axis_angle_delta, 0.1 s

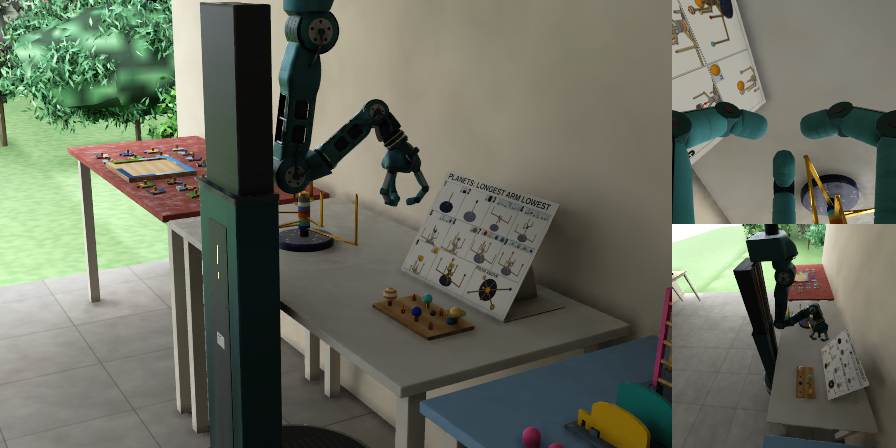R 301 -60 208, 0 1 -100, -75 66 0, 29, tips 0 -23 136, 20 12 136, -20 11 136. Base. Camera -879 -1819 769, 47 84 -28, 87 -49 0

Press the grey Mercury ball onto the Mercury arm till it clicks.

position: -1.3 -5.4 -0.6; rotation: -0.03 0.02 -1.00 12.5; gripper: 2.9; thumb: 0.0 0.0 0.0; index: 0.0 0.0 0.0; middle: 0.0 0.0 0.0
base: 0.0 0.0 0.0
